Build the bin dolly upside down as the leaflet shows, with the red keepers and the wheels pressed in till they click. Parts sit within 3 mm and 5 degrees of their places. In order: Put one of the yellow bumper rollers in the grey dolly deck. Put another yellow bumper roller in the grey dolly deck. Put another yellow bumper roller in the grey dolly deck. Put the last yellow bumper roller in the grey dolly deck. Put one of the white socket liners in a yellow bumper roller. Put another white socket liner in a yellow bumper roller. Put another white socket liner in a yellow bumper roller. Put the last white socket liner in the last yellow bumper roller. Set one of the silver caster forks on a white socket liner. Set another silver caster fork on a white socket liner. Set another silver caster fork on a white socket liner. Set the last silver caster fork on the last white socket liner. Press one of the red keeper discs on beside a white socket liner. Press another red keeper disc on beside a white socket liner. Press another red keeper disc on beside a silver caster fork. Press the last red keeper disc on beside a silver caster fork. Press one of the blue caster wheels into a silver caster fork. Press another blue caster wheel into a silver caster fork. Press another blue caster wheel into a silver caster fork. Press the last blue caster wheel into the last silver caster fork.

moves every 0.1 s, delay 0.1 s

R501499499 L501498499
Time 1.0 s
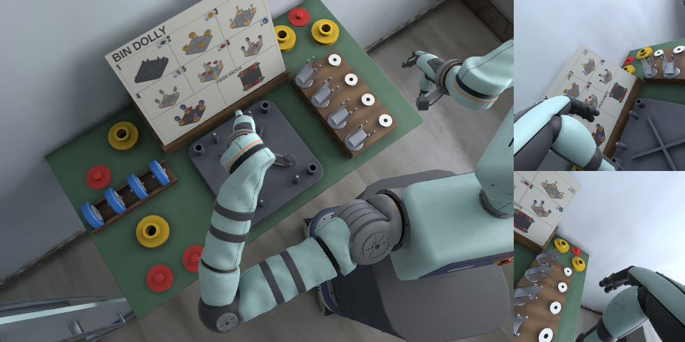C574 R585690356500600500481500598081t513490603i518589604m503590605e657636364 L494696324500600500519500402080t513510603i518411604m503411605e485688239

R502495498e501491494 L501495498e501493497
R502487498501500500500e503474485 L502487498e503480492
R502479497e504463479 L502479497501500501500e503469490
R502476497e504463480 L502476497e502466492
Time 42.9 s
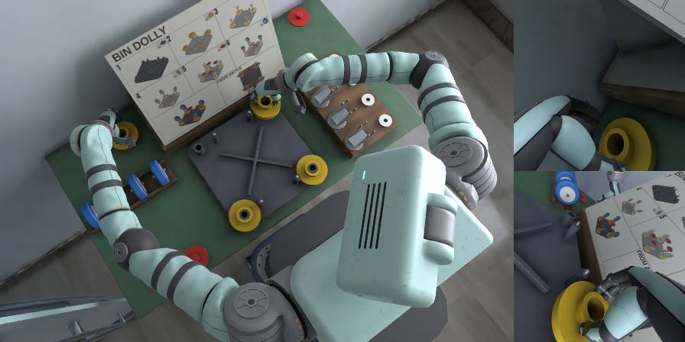C574 R505751374501600502402501518035t512516604i520564605m506564605e602704372 L401756353500600500521500402060t513497605i520424605m505424605e438703265

Rt504526492
hold
R500503499 L501502499501499500500
R500511499 L501511499
R501515499 L500515499t500495500i500505500m501505500
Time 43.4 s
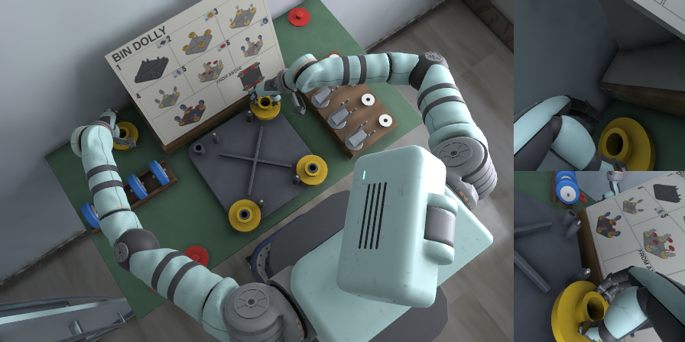C574 R505752374501600502402501518035t513516604i520564605m506563605e602705371 L401757353501600501522500402060t513497605i520424605m505424605e438704265

R501514499 L500512500t500489500i500511500m501511500
R501509499t501514497i499493499m500493498 L501507499t500488500i500511500m500512500
R501503499t499500500i500499500m500499500 L502502499t500489500i500511500m500512500
Rt500499500i500501500m500501500 Lt500492500i500505500m500506500
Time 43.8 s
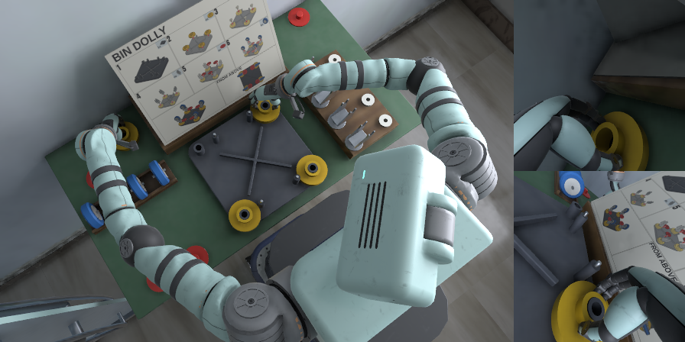C574 R505758374501600502402501518036t513515604i520564605m506564605e601708370 L401763353501600501522500402040t513487605i520435606m505435606e440706267

Rt500499500i500502500m500502500 Lt500502500m500501500
Rt500499500i500502500m500502500 Lt501491498i500504499m500505498
Rt500498500i500503500m500503500 Lt501480495i499509498m499510496
Rt500493500i500506500m500506500 Lt502472492i499512497m499514495
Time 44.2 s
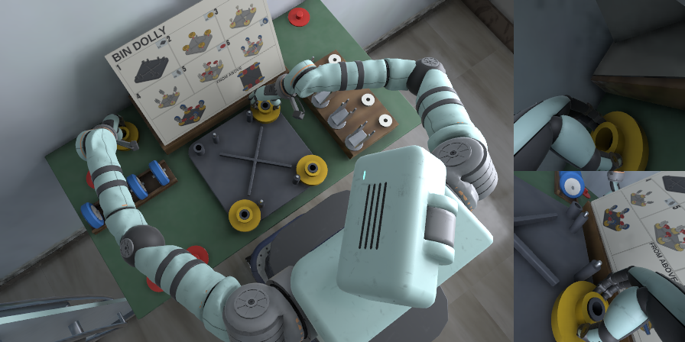C574 R505758373501600502402501518041t512513604i520566605m506566605e601708370 L401763353500600500522500402037t513487605i520438605m506437605e440706267

Rt500495500i500504500m500504500 Li499512497
Lt502473493i499514497m500515496
Rm499500500 Li498515497
R501495500t500495500i500505500m499505500
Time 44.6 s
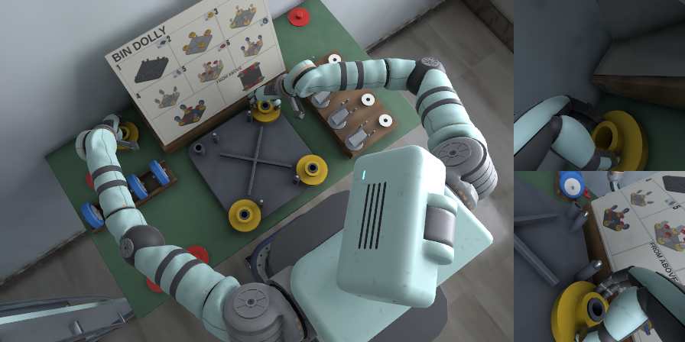C574 R505758373501600502402501518050t512508605i520570605m506570605e601708370 L401763353501600501522500402034t513485604i521438605m505438605e440706267

R501490500
R503480501501499500500m500505500
R508467505501498500500
R516461510500497500500t501503500i499498500m500498500 L501495498t502475493i498513497m500513496
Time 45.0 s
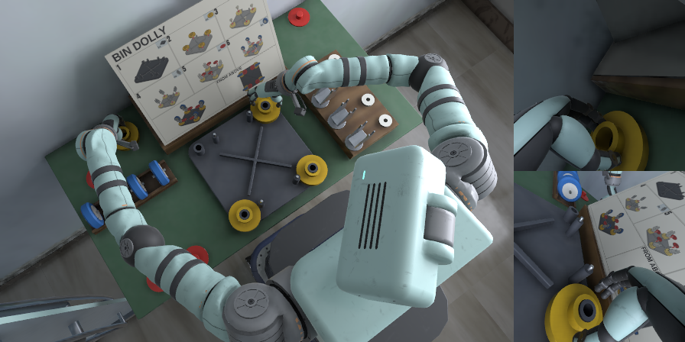C574 R506752374501600503401501517059t512504605i520575605m505575605e602706371 L401763353501600501522500402034t513485604i520439605m505438605e440706267

R525461517499495500500t501512500i499494500m500494499 L501489498i498512497
R532465522499493500500t500503500i500498500m500499500 L502479496t502476494
R537472525499492500500t500499500m500499500 L505468492500501501500
R540481527499492500500m500501500 L508461483500502500500
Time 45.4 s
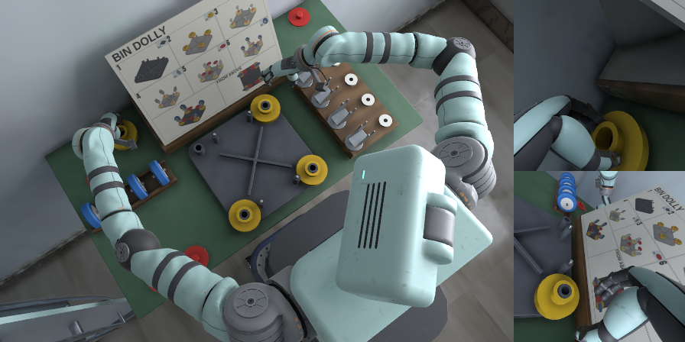C574 R517736383501600502400501508050t513510605i520572605m505572605e612694374 L401757352500600500522500402034t513486604i520439605m505438606e438705265

R542490529499491500500 L512461473500504499500
R543496530499491500500 L516465466500505500500
R543498530500491500500 L520471462500506500500
R543499530500491499500 L526479461500507499500
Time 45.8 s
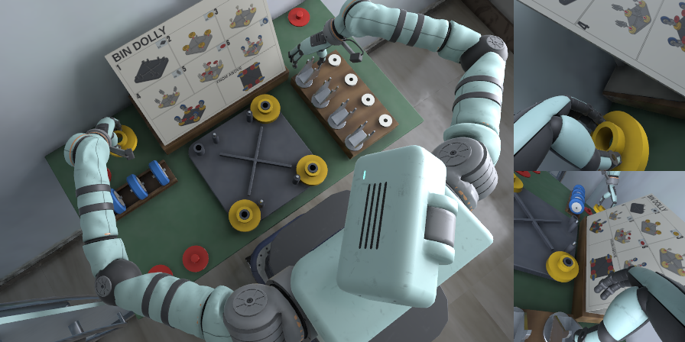C574 R536733396500600501400500495054t513506605i520573605m505573605e625688371 L407741340499600501516501401034t513486604i520439605m505438606e431701249

R543500530499491499500 L532488462500508499500
R538506527499491500500 L538494468499508499500
R531515521500493500500 L544498477499508499500
R521525514500496499500 L548499490500507498500
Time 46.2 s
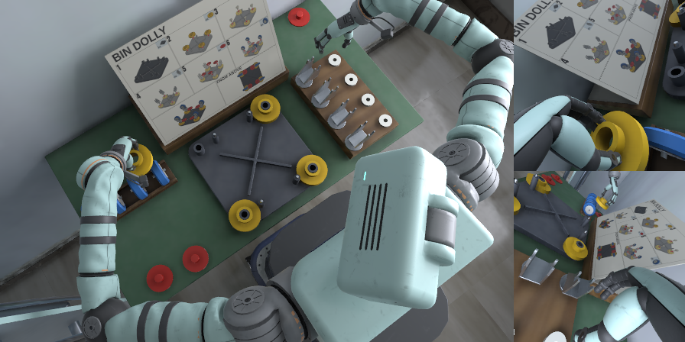C574 R555736410499600499402499481054t513506605i520573605m505573605e631688369 L425737325499600501503501400034t513486604i520439605m505438606e428698228

R510533507501498499500 L550498503500507498500
R504532502501499499500 L548500513500508499500
R501522500 L546503521500508499500
R500511499 L541508525500507499500
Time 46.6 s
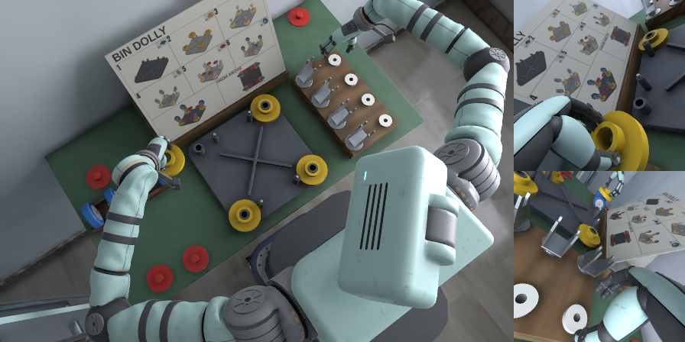C574 R557748412500600500402500478054t513506605i520573605m505573605e630694368 L443738329500600501493501400034t513486604i520439605m505438606e429700231

L536517526500507500500
R500499498 L529520522500506500500
L519516515500504500500
L510510508
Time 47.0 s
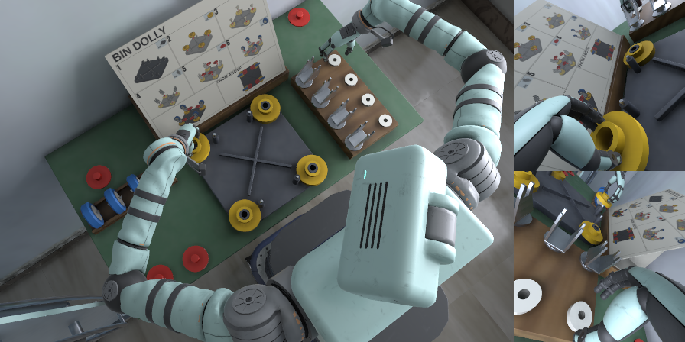C574 R557751412500600500402500478054t513506605i520573605m505573605e629696368 L457746340500600500484500401034t513486604i520439605m505438606e433707245

L504503503
hold
Lt501475493
hold
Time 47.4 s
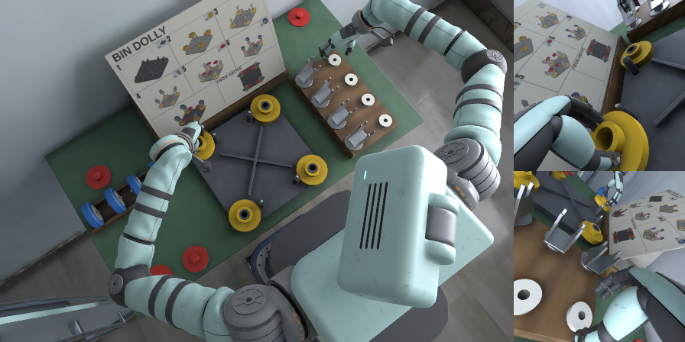C574 R557750412500600500402501478054t513506605i520573605m505573605e629696368 L459747341500600500483500401034t513486604i520439605m505438606e434709248

hold
hold
R499498498 L498498498
hold
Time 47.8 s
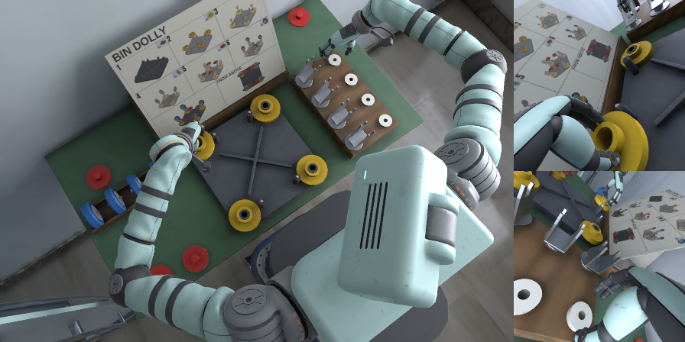C574 R557751412500600500402500478054t513506605i520573605m505573605e629696368 L459747341500600500483500401034t512485604i520439605m505438606e434709248

hold
hold
L500501498
L500503498501501499500
L500503498
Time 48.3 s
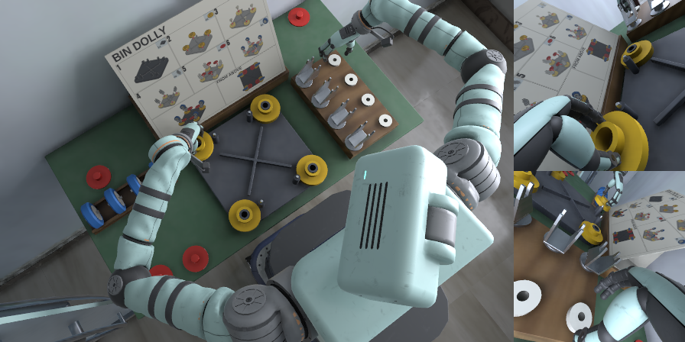C574 R557750412500600500402500478054t513506605i520573605m505573605e629696368 L458748341500600500483500401034t512485604i520439605m505438606e434709247

L500503498
L500503499
L501503499
hold
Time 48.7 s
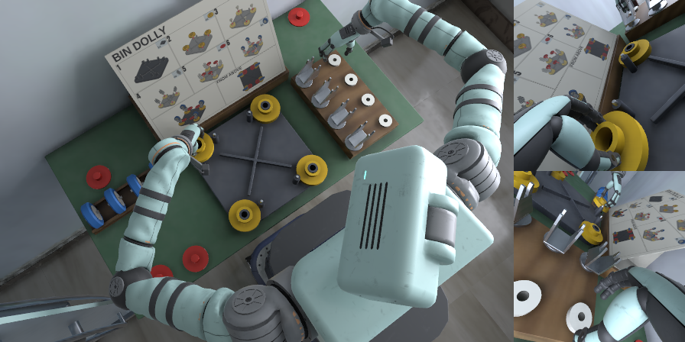C574 R557750412500600500402501478054t513506605i520573605m505573605e629696368 L458750341501600501482501402034t512486604i520439605m505438606e435711246

L500499499
hold
hold
R500507499500500501500 L500507499
R501515499t500502500i500497500m500497500 L500515499
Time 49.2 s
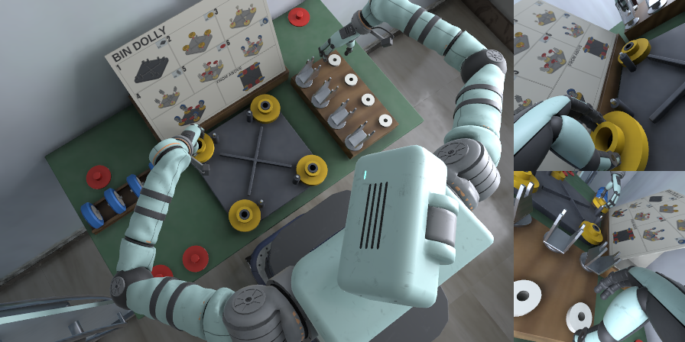C574 R557750412500600500402500478054t513506605i520573605m505573605e629696368 L458751341501600501482501402034t512486604i520439605m505438606e435711246

R501515499t500508500i500491500m500492500 L501515499t503476494m500512496
R500510499500500500500t500512500i500487500m500488500 L500512498t502482496i499509498m500509497
R500504499t500511500i500488500m500488500 L500506498t501494499i500503499m500503499
R500500499t500510500i500495500m500493500 Lt499500500i500499500m500499500
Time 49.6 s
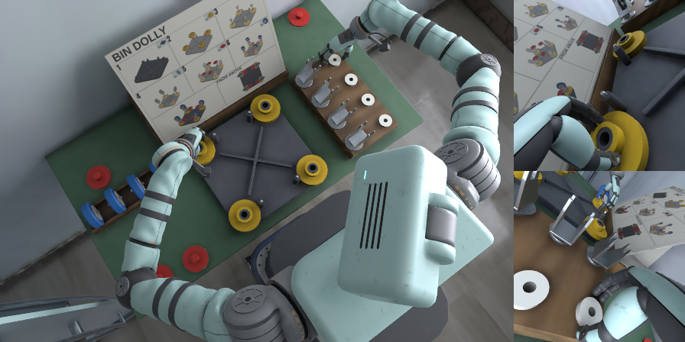C574 R557757412500600500402499478040t513513605i520565605m505566605e628700367 L458758341501600501482501402035t512486604i520439605m505438606e437714246

Rt500502500i500495500m500495500 Lt500501500i500499500m500499500
Rt500504499i499498500m500499500 Lt500502500i500499500m500499500
Rt501513497i499494499m500495498 L500499500t500502500i500498500m500498500
Rt502522494i499491497m500492496 Lt500505500i499494500m500495500
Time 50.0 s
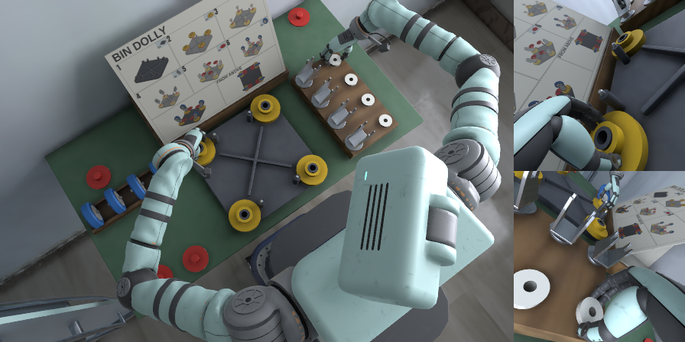C574 R557757412500600500402500478032t513514605i520559606m505559605e627700367 L458758341501600501482501402039t512488604i520436605m505435606e437715246

Rt502524493i499490497m500491496 Li500493500m500494500
Rt502524494i499487497m500489497 Li500495500
Lt501501500i500498500
Ri498487497m499488497 L500497499t501502500i500498500m501498500
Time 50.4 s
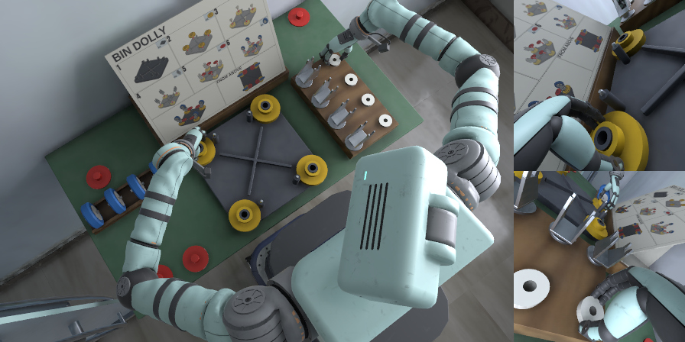C574 R557757412500600500402500478030t513517604i521559605m506559605e627700367 L458758341501600501482501402050t512492604i520430605m505430606e437715246

L500492499t501505500i500495500m501495500
L500484499i500495500
L500472498
R501499499 L498462495t500496500i500503500m500504500e491484500
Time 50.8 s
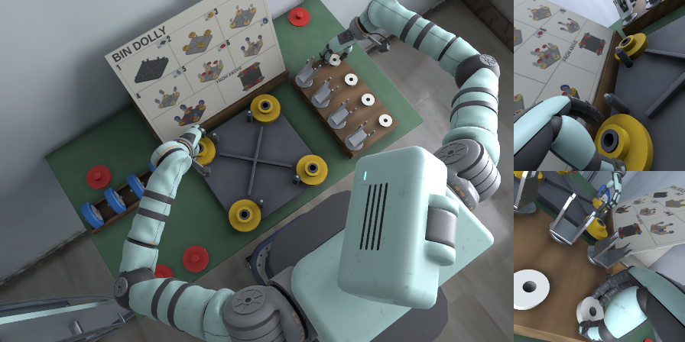C574 R557757412500600500402500478030t513516605i520558605m505558605e627700367 L458753341501600501482501402058t513496604i520425606m506425606e436713246

R501494499 L493457486500501500500t500490500i500509500m500510500
R501487499 L488457476500502500500t500489500i500511500m500511500
R500474499 L484459468500503500500t500494500i500502500m500502499
R499463498 L481463463500503500500t499500500i500501500m500502500
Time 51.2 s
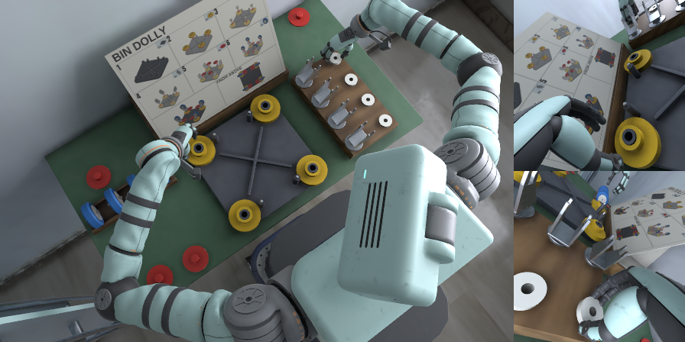C574 R557754412500600500402500478030t513516605i520558605m505558605e628698367 L454735334500600501481501402041t513488605i520434606m506434606e431703241

R497457495500501500500 L479469459499503500500t500501500i500502500m500502500
R492456492499502501500 L478476456499504500500t500491499i499507499m500507499
R483459487499503503500 L476485454499504499500t500498500i500502500m500502500
R475462481499505504500 L475493452499504499500t500494499i500503499m500503499e506477451
